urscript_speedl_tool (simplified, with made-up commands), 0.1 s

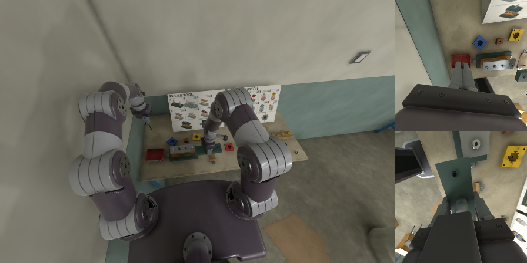R 66 745 379, 0 100 -2, -13 2 99, 56. L -299 608 492, 0 100 1, 98 1 -17, 4. Camera 886, 0 82 57, 100 0 0

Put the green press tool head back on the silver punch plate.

right: speedl(in_tool([0.240, 0.064, 0.001, 0.00, 0.00, 0.00]), a=5)
right: rq_move(131)
left: speedl(in_tool([0.000, 0.000, 0.000, 0.00, 0.00, 0.00]), a=5)
left: rq_move(255)
